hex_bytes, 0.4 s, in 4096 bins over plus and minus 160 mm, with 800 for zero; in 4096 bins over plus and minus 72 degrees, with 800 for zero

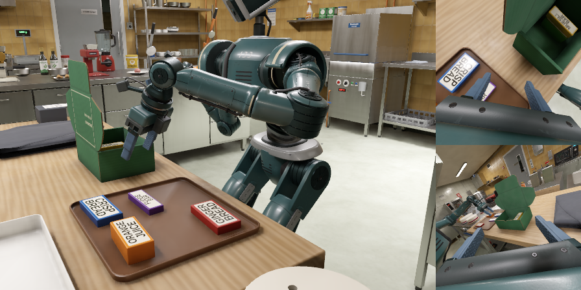R -214 156 1411, -34 7 -94, -92 20 35, 110. L -196 260 847, -41 89 21, 43 -2 90, 73. Base. Camera 372, 0 28 96, 100 1 0

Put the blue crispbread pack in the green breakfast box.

80080080080080080000072A37D89A7178029A556A800800800
